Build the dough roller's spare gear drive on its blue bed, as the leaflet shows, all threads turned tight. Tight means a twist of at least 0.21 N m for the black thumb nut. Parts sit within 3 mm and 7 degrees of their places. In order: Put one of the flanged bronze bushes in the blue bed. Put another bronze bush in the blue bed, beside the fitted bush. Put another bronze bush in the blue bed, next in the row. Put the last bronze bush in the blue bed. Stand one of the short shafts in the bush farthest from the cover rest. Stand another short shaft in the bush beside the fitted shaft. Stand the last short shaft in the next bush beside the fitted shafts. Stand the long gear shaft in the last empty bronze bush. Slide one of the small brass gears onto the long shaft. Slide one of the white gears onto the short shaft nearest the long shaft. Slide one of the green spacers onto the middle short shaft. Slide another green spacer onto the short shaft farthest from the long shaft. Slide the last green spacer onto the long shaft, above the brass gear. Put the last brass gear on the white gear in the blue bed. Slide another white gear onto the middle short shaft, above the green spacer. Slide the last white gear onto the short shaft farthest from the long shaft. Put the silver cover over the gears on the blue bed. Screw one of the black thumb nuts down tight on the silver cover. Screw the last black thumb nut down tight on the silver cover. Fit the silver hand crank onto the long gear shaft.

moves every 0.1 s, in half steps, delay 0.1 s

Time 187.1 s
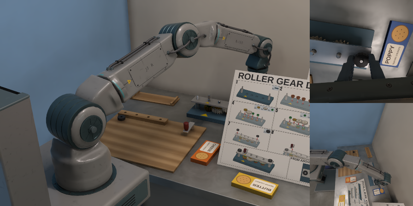C527 R582676585500600501594500467029e512594536

R497500500
hold
hold
R497500500500502500510
R497500500500502500509
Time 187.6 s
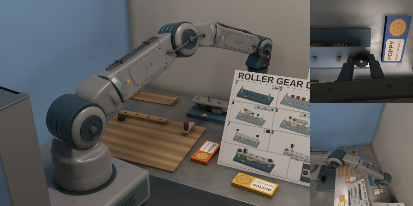C527 R582676585501600501591500459029e512594536

hold
hold
R501488502500498500500
R500468500
R482454503500486500500
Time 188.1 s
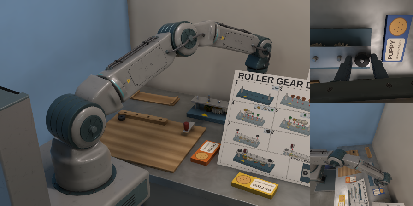C527 R581675586500600501591500459038e511592536

R449458504500464500500e472430495
R419470511500446500500
R405486511498436501500
R399500510498432501500
R395508511498428501500
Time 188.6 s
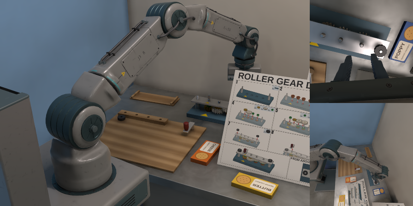C527 R565668587500600501600500497038e501574535

R390508512500426500500
R386508512500424500500
R386510512498424501500
R386510512498424501500
R386510512498424501500
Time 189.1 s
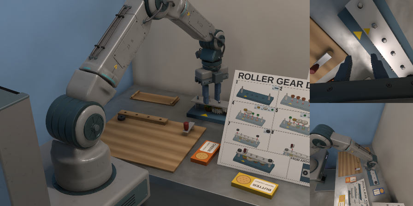C527 R537670590500600501581499559038e489562534

R386508512500422500500
R386510512500422500500
R386510512498424501500e475482496
R387510514498424501500
R387510514498424501500
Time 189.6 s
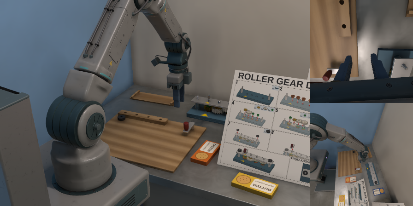C527 R508673593500600500526500597038e481556533

R384510513501424502500
R384510513500424503500
R389510513498424501500
R393510512498428501500
R398512511500432500500
